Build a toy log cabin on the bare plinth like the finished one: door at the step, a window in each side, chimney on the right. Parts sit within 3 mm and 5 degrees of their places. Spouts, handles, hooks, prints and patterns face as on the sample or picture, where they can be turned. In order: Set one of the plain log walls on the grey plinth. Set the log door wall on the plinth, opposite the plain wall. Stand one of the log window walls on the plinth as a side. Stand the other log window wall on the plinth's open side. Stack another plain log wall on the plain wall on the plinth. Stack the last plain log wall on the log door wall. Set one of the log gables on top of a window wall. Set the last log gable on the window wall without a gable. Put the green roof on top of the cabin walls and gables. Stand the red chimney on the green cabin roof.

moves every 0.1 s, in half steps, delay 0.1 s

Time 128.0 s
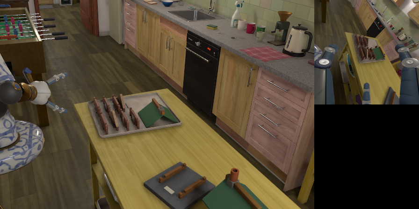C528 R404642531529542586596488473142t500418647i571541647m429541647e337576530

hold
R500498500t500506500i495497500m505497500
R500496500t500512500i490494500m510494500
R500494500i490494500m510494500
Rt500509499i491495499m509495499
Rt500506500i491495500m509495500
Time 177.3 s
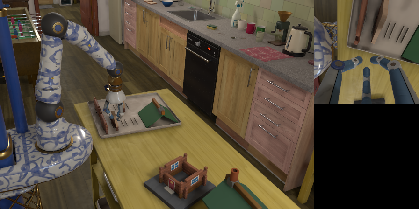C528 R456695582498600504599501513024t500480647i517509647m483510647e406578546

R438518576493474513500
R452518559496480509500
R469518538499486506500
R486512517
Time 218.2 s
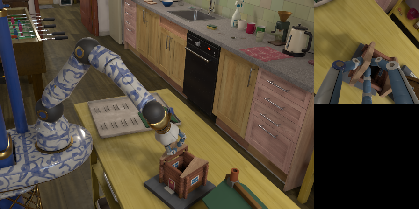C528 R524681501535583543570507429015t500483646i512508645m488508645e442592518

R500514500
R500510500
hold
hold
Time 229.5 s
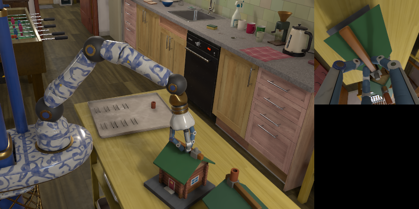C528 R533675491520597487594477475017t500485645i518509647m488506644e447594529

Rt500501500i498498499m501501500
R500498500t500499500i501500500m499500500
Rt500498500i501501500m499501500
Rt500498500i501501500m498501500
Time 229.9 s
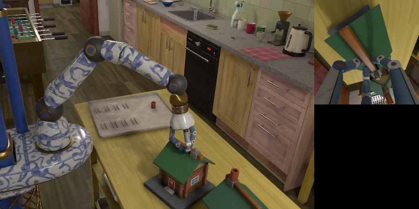C528 R533675491519597486594478473018t500484646i519510647m487506644e448595530

Rt500497500i501501500m498502500
Rt500497500i502501500m497502500
hold
Ri501500500
Rt500498500m498502501
R500496500t500497501i499500500m497503502
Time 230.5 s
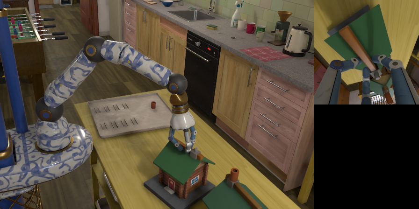C528 R533675491519597486594478473026t500480646i521511647m483508644e448595530

R500478502
R498458510t500498501
R491452539502502500500m498501501
R485460575504506499500t500499500
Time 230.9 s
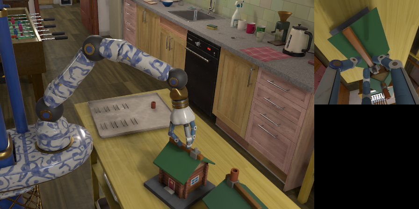C528 R533669493519597486594478473029t500477647i520511647m481511646e446594530

R480478596504508499500
R478496604506508501500t500497500i502502500m498502500
R478510606506508501500t500495500i504503500m495503500
R478516606506508501500t500495500
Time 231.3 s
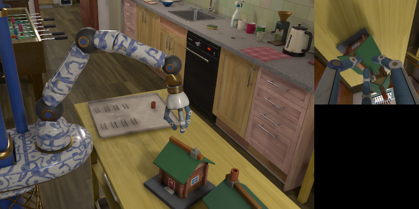C528 R529665514519598489592478467032t500475647i521512647m479512647e439589537

R478518606506508499500
R480520604506508499500
R481522602506508501500
R479524602506506501500
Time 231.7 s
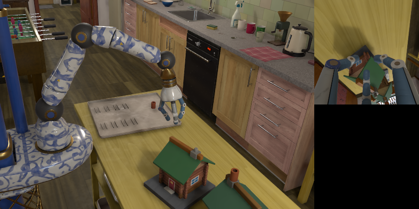C528 R524669537519598491589479460041t500471647i524514647m475514647e433586544

R479526602506506501500
R478526604506508501500
R480528604506508499500
R481528602506508499500
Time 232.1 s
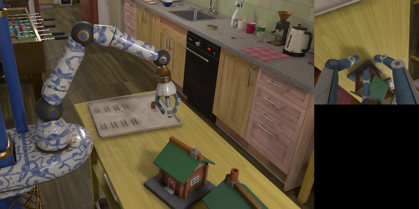C528 R519675560518598494587481454041t500471647i524514647m475514647e432587551

R479528600506508501500e498512545
R479530602506506501500
R481530602506506499500
R481530600506508499500
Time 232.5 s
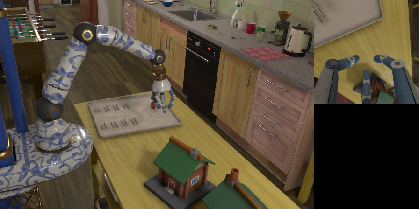C528 R515682583518598497584483449041t500471647i524514647m475514647e431589560

R479530602504508501500
R479530602504508501500
R481530600506508499500
R481530600506508499500
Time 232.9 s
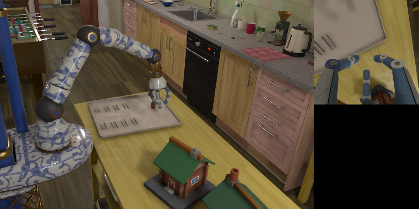C528 R510689606517599499581485443041t500471647i524514647m475514647e432595571

R479530602506506499500
R479530602506506499500
R479530600506508501500
R481532600506508501500
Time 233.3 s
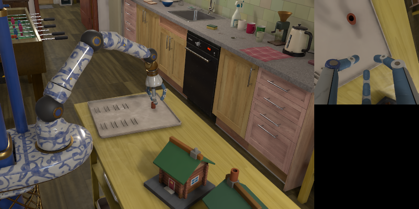C528 R506696629517599501577488438041t500471647i524514647m475514647e433603582

R482534598506506499500
R481534592506506499500
R486530571506506499500
R494526546
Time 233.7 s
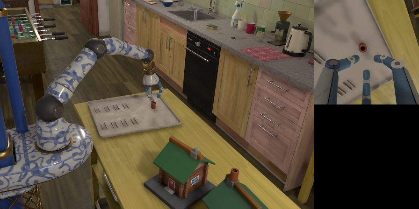C528 R501703650516599504574490433041t500471647i524514647m475514647e434616593

R497514522
R498504508502500500500
hold
hold
